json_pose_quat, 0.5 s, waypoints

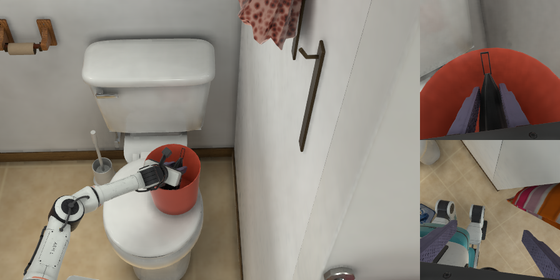R 260 -216 534, 0 0 -100, 0 -100 0, 128. L 755 466 139, 68 21 -70, 30 -95 0, 37. Camera 10 -395 1755, 45 42 -79, 69 -73 0
{"right": {"position": [0.260, -0.216, 0.534], "rotation": [0.000, -1.000, 0.001, -0.001], "gripper": 0.128}, "left": {"position": [0.755, 0.466, 0.139], "rotation": [0.058, -0.912, -0.141, -0.381], "gripper": 0.037}}

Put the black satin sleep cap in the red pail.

{"left": {"position": [0.755, 0.465, 0.139], "rotation": [0.058, -0.912, -0.140, -0.381], "gripper": 0.077}}
